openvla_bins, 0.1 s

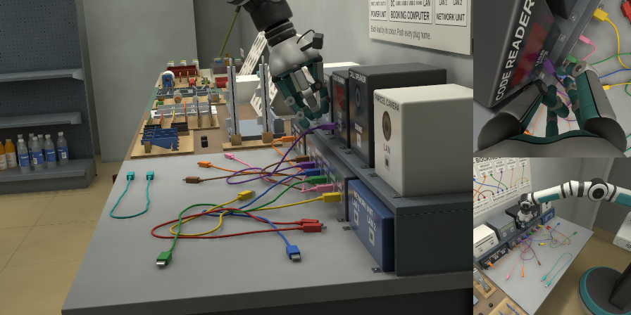R 156 -93 1280, 43 90 7, -82 36 45, 37, tips 0 28 100, 23 -8 147, 18 25 157, -12 17 147, -23 -7 147. Base. Camera 379, -7 -97 -23

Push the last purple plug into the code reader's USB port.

128 128 128 128 128 128 66 128 128 128 128 128 128 129 130 128 128 128 128 128 128 128 128 128 128
